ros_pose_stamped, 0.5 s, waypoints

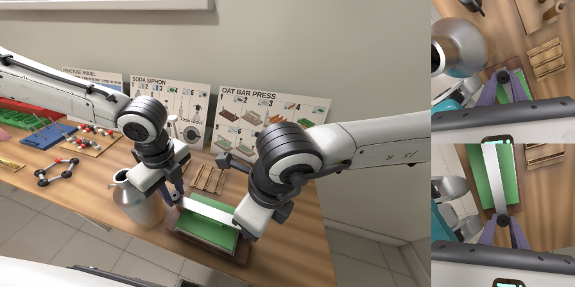R 289 -41 113, 0 0 -100, 89 -46 0, 31. L 320 174 111, 0 0 -100, 92 -38 0, 30. Base. Head 12 43. Camera 151 17 501, 71 15 -68, 21 -98 0
right_pose: {position: {x: 0.2894, y: -0.0408, z: 0.1125}, orientation: {x: -0.855, y: -0.518, z: 0.000, w: 0.001}}
right_gripper: {position: 0.0307}
left_pose: {position: {x: 0.3204, y: 0.1735, z: 0.1113}, orientation: {x: -0.831, y: -0.556, z: 0.000, w: 0.001}}
left_gripper: {position: 0.0302}
base: {forward: 0.0000, left: 0.0000, turn_left: 0.000}
head: {pan: 0.212, tilt: 0.750}

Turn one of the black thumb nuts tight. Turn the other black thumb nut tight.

right_pose: {position: {x: 0.2893, y: -0.0410, z: 0.1126}, orientation: {x: -1.000, y: -0.004, z: 0.000, w: 0.001}}
right_gripper: {position: 0.0196}
left_pose: {position: {x: 0.3204, y: 0.1735, z: 0.1112}, orientation: {x: -0.999, y: -0.049, z: -0.001, w: 0.001}}
left_gripper: {position: 0.0191}
